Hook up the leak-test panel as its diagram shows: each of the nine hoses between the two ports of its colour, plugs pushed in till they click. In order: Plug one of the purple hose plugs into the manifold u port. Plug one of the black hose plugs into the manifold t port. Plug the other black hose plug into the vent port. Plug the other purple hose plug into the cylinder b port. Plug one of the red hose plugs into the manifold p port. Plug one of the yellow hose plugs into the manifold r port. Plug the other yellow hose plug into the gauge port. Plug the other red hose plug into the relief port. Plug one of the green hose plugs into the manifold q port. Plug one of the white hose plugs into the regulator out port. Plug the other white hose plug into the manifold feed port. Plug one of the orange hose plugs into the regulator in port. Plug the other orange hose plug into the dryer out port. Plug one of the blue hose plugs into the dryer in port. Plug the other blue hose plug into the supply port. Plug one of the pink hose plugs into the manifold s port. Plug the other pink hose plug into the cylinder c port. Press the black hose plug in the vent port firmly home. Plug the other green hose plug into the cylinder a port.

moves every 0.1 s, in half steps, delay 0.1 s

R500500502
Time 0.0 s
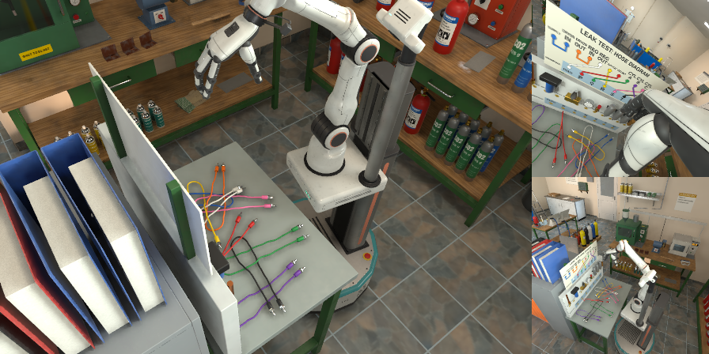C550 R479696501501600500408501461136t521485675i530648677m506649678r482650673l460647646e580696554

Ri499500500m500498500
Ri497500500m500473498r500485502l500497502
Ri494500500m501437479r501441491l502469509
Ri493500499m502423446r502416458l509424494
Rm503445439r503430425l510414454
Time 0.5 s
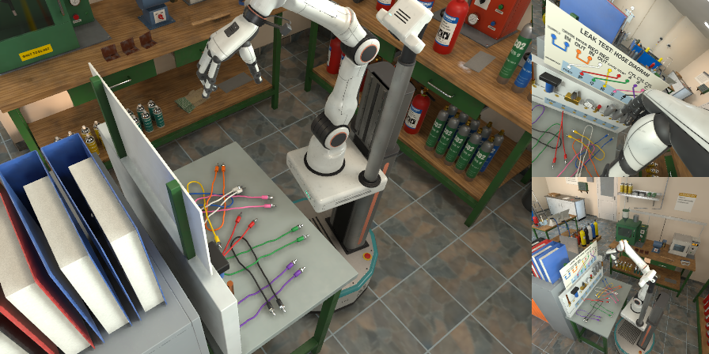C550 R479696501501600500408501461118t521485675i525648677m506600666r483607670l462626654e580696554

Rm502478457r502469435l506446436
Rr501494470l501487452
Rm500499491r501500496l500501479
Rm500500494r501500497l501500495
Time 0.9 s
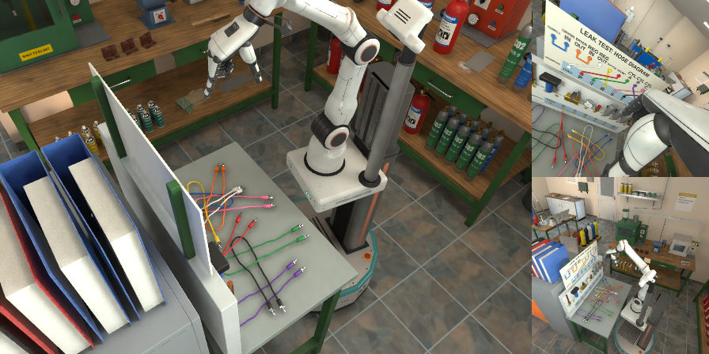C550 R479696501500600500408501461097t521484675i522643678m509562611r485556598l469555591e580696554

Rr501500497l501499496 B495503500
Rr500500497l501500497 B484509500
Rr500500498l501501498 B471515500
Rl500501499 B464519500
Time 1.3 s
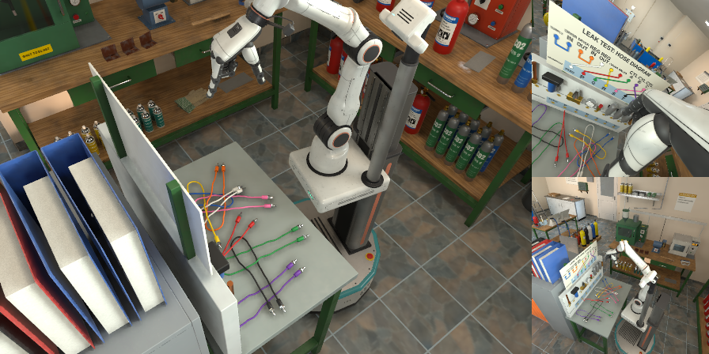C550 R483697500501600500408501461097t521484675i522643678m509562606r486556596l470554586e583696554

B468517500
Rr500501499 B479511500
hold
hold
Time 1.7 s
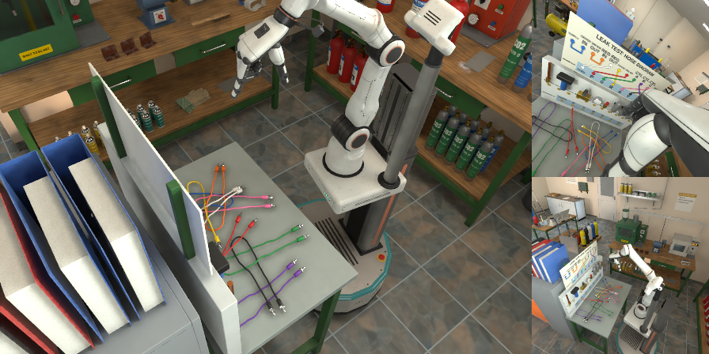C550 R499696499500600500408500461097t521484675i522643678m509562606r486557594l470555585e598696553

hold
R502498500
hold
hold
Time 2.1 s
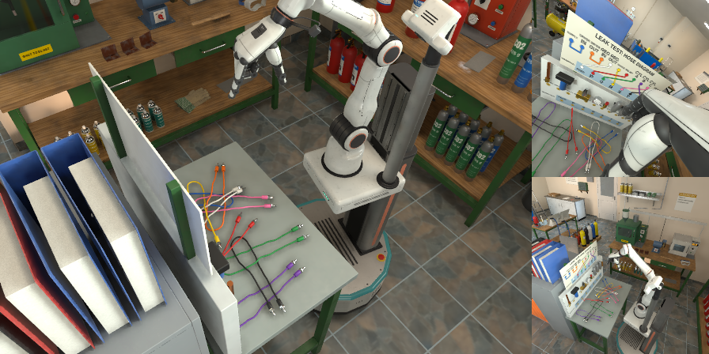C550 R497696499501600500408501461097t521484675i522643678m509562606r486557594l470555585e598696553

hold
R501512494t500502501i499500500
R504526486500498500500t500507501i500494500
R507542479498496498500t500511501i500490500
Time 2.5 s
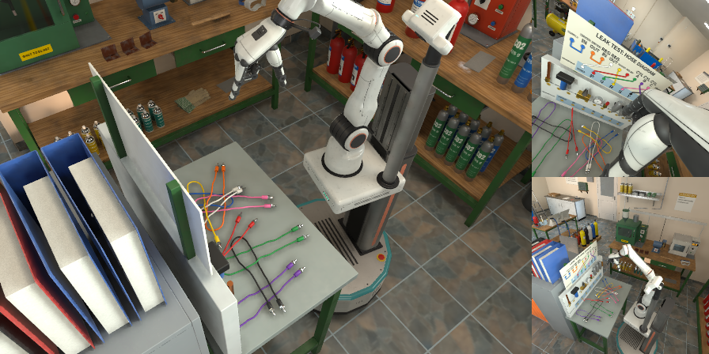C550 R497698498501600500408501461096t521485675i521642678m509562606r486557594l470555585e598696553

R507554475498492498500t500514501i500489500
R506568467499486496500i500490500
R509578459497478492500i500489500
R510586457495472489500t500503498i500490499
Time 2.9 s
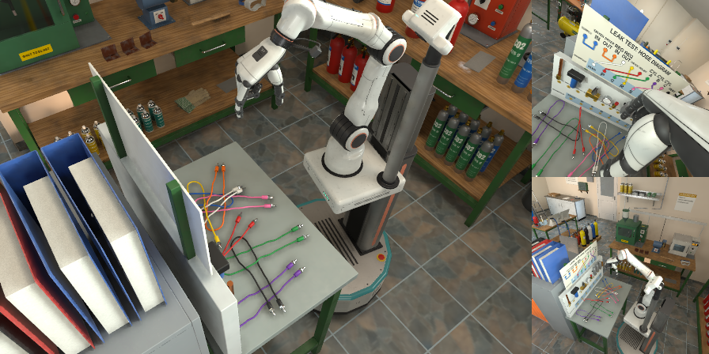C550 R499711491504600500412503453073t522501678i522628678m509562606r486557594l470555585e601697556

R507584459494468487500t500508500i500490500
R507582459494468487500t500511500i500488495
R507580459494468487500t500511500i500488489
R509580459494468487500t500510500i501488483
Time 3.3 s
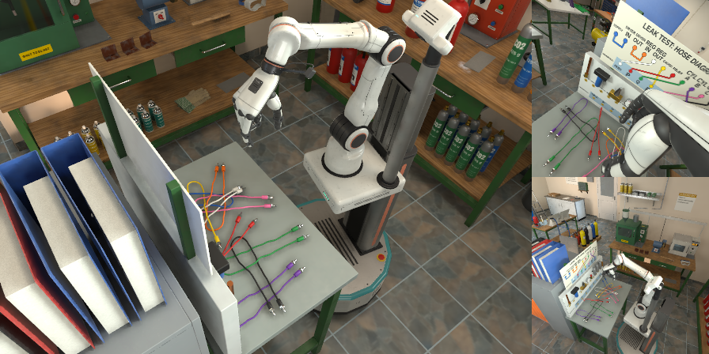C550 R502730481514599500427510433056t522510677i522612675m509562606r486557594l470555585e601697555

R509578461494468487500t500509499i502489484
R509582459494466487500t500510493i502490490
R507580459492468487500t500511485i501490496
R507578459492468487500t501511479i501494499
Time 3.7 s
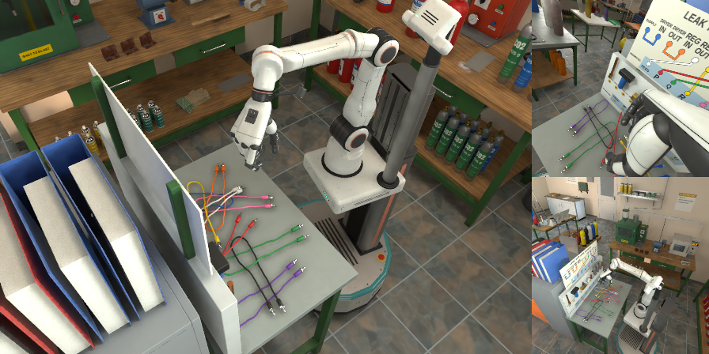C550 R505748472524597501447514416036t522523673i524597657m509562606r486557594l470555585e594696551

R507582459494468487500t501510485i500495500
R509582459494468487500t502510493i501496500
R509578459494468487500t501509498i500497500
R509582459494468487500t501507499
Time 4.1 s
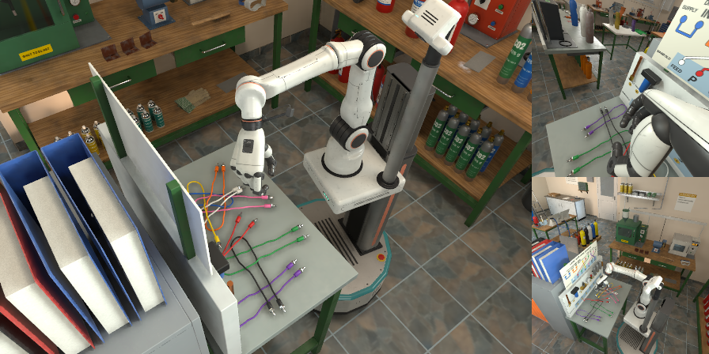C550 R507765463532594505471515405019t524537655i525591657m509562605r486557594l470555585e583695545

R510582457494468487500
R510580457494468487500
R509578459494468487500t500502500
R509582459494468487500t500499500i500498499
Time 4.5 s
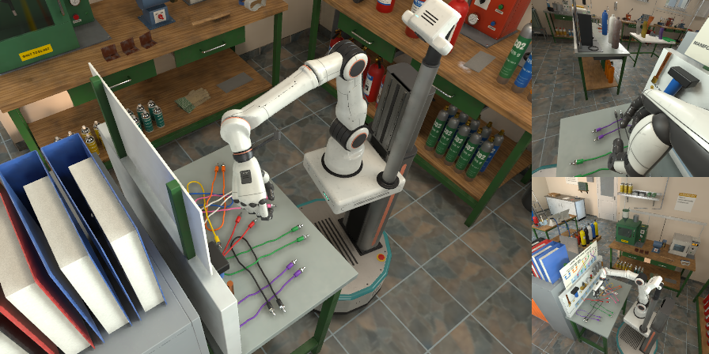C550 R510783453540591511497513401013t524542654i524591657m509562605r486557594l470555585e567697536

R509580459494468487500t500505498i501491497m500500497r500500497l501501497
R511582459494468487500t500499500i500499500m501500500r499500500l501500500
R511582459494468487500t501506498i501495498m500500498r500500498l500500498
R512582457494468487500t500499501i499504501m500500502r500500502l500500501
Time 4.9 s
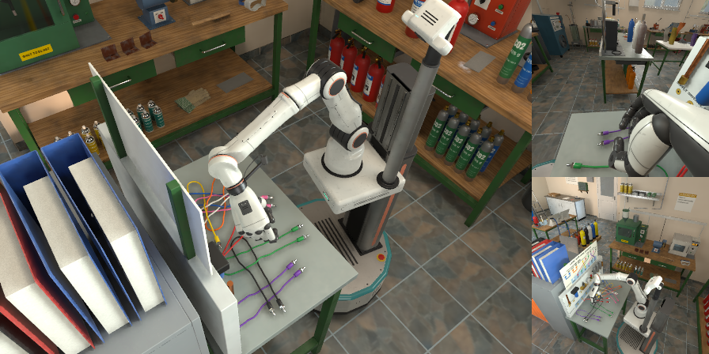C550 R512801444545587519524509403009t524544654i525587656m509562604r486557593l470556584e551705522

R512582457493470489500r500500501l500500501
R512584457495472489500
R514588457495476491500
R515586464497486494500
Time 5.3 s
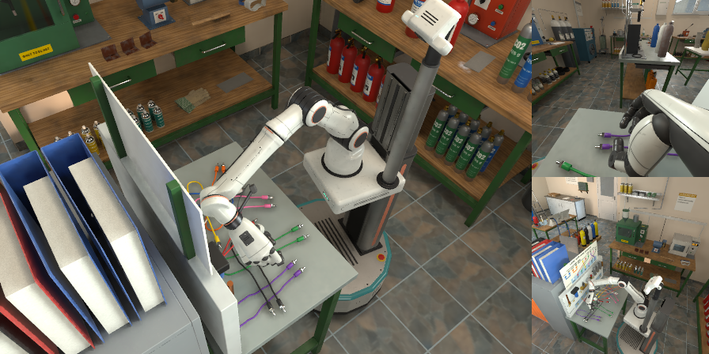C550 R515820435548584527546503411011t524544654i525589656m509562605r486557594l470555585e537720507

R515582476496492497500
R513574492
R512564504
R511554508
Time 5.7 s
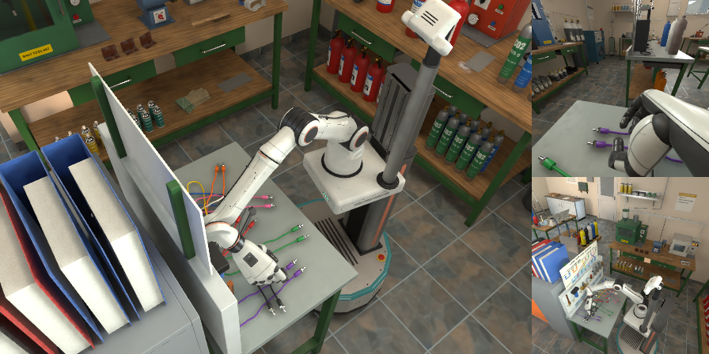C550 R518838430548583530552500415011t524544654i525589656m509562605r486557594l470555585e531732497

R511542508
R507522505
hold
hold
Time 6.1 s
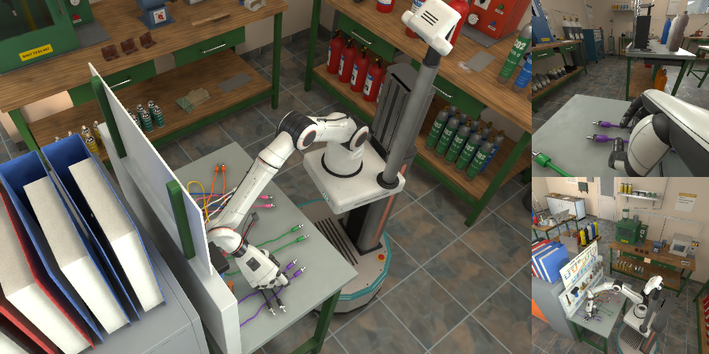C550 R520846431548583529551500414011t524544654i525589656m509562605r486557594l470555585e530735496

R500498502500500500500
hold
hold
hold
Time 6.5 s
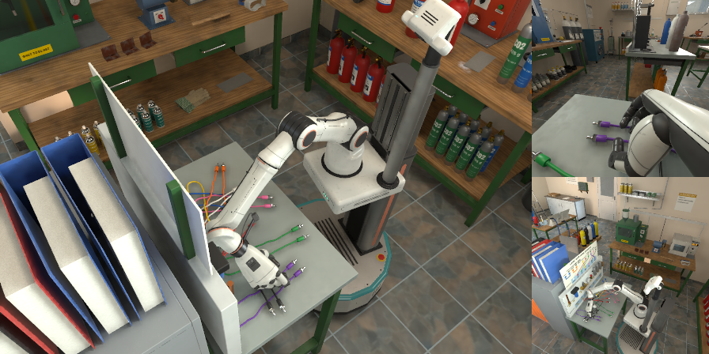C550 R520846431548583529551500414011t524544654i525589656m509562605r486557594l470555585e530735496

hold
hold
R501496504
hold
R501496504
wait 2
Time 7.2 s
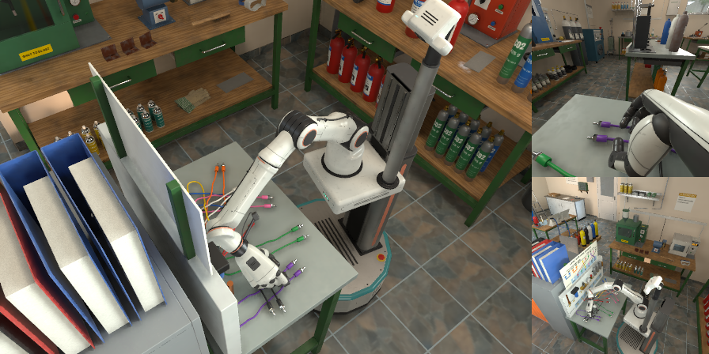C550 R520845431548583529551500414011t524544654i525589656m509562605r486557594l470555585e530734496

hold
R513508512500498500500t500501500i500499500
R524516519500494500500t501508498i501494498m500500498r500500498l501500498
R524520519500494500500t500503500i500498500m499500500r500500501l501500500
R518520514500496500500t500504499i500496499r500500499
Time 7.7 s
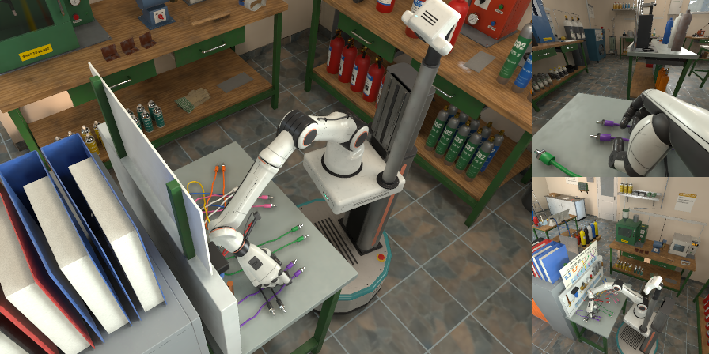C550 R522848433547583530553500415008t525546654i525588656m509562605r486557593l470555584e530734496

R511518511t501512495i502488495m500500497r500501497l500501498
R505518507t500499500i500499500m500500501r499500500l500500501
R501516504t500506498i501492497m500501498r500500499l500500498
R503516504t499493504i499506504m500501503r500500502l500499502
